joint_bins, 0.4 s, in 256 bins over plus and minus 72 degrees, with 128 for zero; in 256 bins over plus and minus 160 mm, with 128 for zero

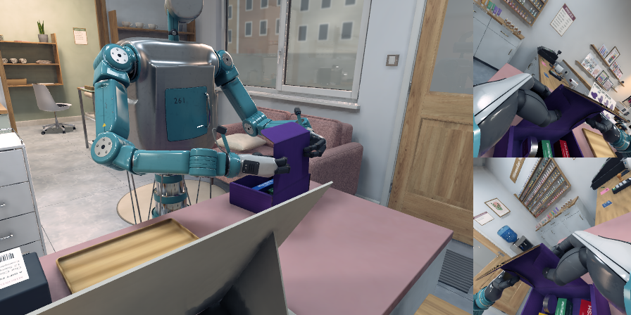R joints 37 24 -30 80 100 -36 21, 588 -60 961, -4 99 -13, 100 3 -6, 6, tips 15 35 122, 20 54 124, 5 56 124. L joints 30 20 -18 85 87 -40 27, 583 80 960, 3 -99 -14, -100 -4 6, 6, tips 15 -36 123, 21 -55 124, 5 -58 124. Torso joints 306. Base. Camera 1012 -741 1223, -62 72 -31, 76 65 2

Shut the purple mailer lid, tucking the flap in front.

130 126 128 125 128 128 127 0 128 132 127 128 123 127 128 126 128 130 127 127 125 128 128 127 0 128 125 127 128 130 127 128 130 128 128 128 128 128
